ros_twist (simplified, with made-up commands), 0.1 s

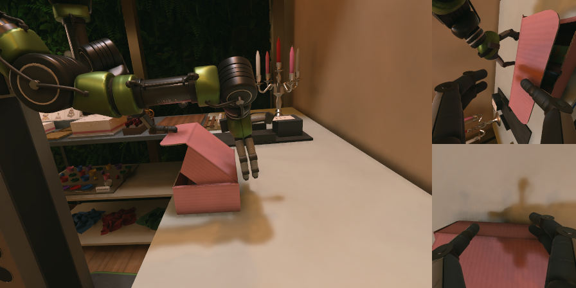R 649 -14 88, 10 13 -99, 21 -97 -10, 85, tips 0 -51 145, 12 50 147, -12 50 147. L 472 1 221, 90 9 -44, -43 -5 -90, 56, tips 0 37 145, 12 -36 146, -12 -36 147. Base. Camera 671 -584 331, -16 94 -31, 99 14 -8

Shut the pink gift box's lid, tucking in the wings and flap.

right_twist: {linear: {x: -0.031, y: 0.007, z: -0.050}, angular: {x: 0.00, y: 0.00, z: 0.00}}
right_gripper: {position: 0.085}
right_thumb: {thumb_x: 0.000, thumb_y: 0.000, thumb_z: 0.000}
right_index: {index_x: 0.000, index_y: 0.000, index_z: 0.000}
right_middle: {middle_x: 0.000, middle_y: 0.000, middle_z: 0.000}
left_twist: {linear: {x: -0.001, y: 0.001, z: -0.021}, angular: {x: -0.03, y: 0.12, z: 0.09}}
left_gripper: {position: 0.057}
left_thumb: {thumb_x: 0.000, thumb_y: 0.000, thumb_z: 0.000}
left_index: {index_x: 0.000, index_y: 0.000, index_z: 0.000}
left_middle: {middle_x: 0.000, middle_y: 0.000, middle_z: 0.000}
cmd_vel: {linear: {x: 0.000, y: 0.000}, angular: {z: 0.00}}
